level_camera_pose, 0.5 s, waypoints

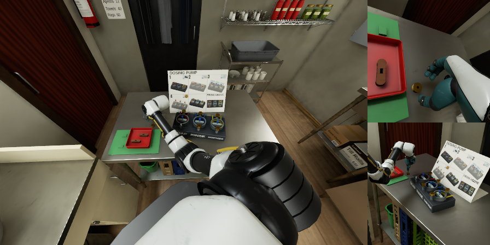R -212 621 534, 1 100 0, -82 0 57, 43, tips 15 18 124, 24 76 125, 6 76 125, -10 41 66, -21 39 60. Base. Head -40 50. Camera 682, 0 77 64, 100 0 0
R447655384501600500418500557043t500500500i500500500m500500500r500500500l500500500 B500500500 E500500

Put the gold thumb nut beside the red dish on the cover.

R446667384500600500415500552043i500501500
